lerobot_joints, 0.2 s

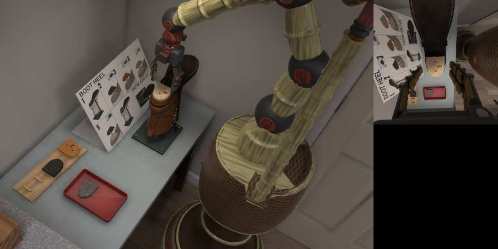R joints 9 -7 30 113 1 44 -94, 445 -65 341, 0 1 -100, -99 10 0, 79. Torso joints 246. Camera 101 928 1372, 14 -63 -76, -90 -40 16
{"j1.pos": 9.4, "j2.pos": -6.6, "j3.pos": 29.6, "j4.pos": 113.2, "j5.pos": 0.9, "j6.pos": 43.6, "j7.pos": -94.1, "grip.pos": 60, "t1.pos": 246.2}

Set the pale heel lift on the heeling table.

{"j1.pos": 9.3, "j2.pos": -6.1, "j3.pos": 30.2, "j4.pos": 113.2, "j5.pos": 0.9, "j6.pos": 42.4, "j7.pos": -94.0, "grip.pos": 60, "t1.pos": 246.2}
